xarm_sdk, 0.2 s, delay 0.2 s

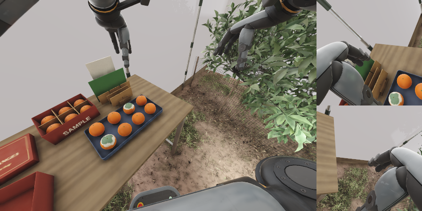R 445 -331 350, 0 0 -100, 100 0 0, 96, tips 17 -13 122, 29 106 123, 6 107 125, -18 107 121. L 534 18 349, 0 0 -100, -100 0 0, 96, tips 17 13 122, 29 -106 123, 6 -107 125, -18 -107 121. Base. Head -12 47. Camera 130 -16 505, 67 -14 -73, -20 -98 0
right.set_servo_cartesian([445.0, -330.8, 349.7, -179.9, -0.1, 90.0])
right.set_gripper_position(850)
right.move_thumb(16.8, -12.7, 121.9)
right.move_index(29.1, 106.0, 123.5)
right.move_middle(5.6, 107.0, 124.6)
right.move_ring(-18.0, 106.8, 121.1)
left.set_servo_cartesian([534.2, 18.4, 348.9, 179.9, 0.1, -90.0])
left.set_gripper_position(850)
left.move_thumb(16.8, 12.6, 122.0)
left.move_index(29.1, -106.0, 123.5)
left.move_middle(5.6, -106.9, 124.6)
left.move_ring(-18.0, -107.0, 121.0)
base.move(0.0, 0.0, 0.0)
head.move(-11.5, 46.8)

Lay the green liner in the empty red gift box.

right.set_servo_cartesian([444.0, -330.4, 350.8, -180.0, 0.0, 90.0])
left.set_servo_cartesian([532.3, 18.9, 349.5, 180.0, 0.0, -90.0])
base.move(-0.1, 0.0, 13.2)
